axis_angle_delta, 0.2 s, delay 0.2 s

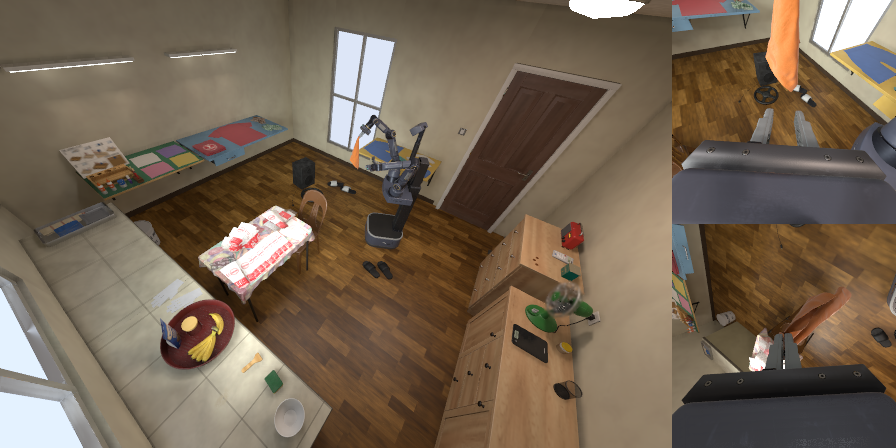R 544 -123 550, 53 9 -84, -85 1 -53, 2. L 425 129 367, 39 -77 -50, -89 -45 0, 30. Base. Camera 675 2192 1563, 0 -70 -71, -99 -9 10

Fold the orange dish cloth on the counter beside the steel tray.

right position: 0.2 -0.2 -0.1; rotation: 0.64 0.15 -0.75 0.1; gripper: 0.0
left position: 0.1 -0.1 0.0; rotation: 0.75 0.51 -0.42 0.1
base: 11.9 -4.3 -0.9
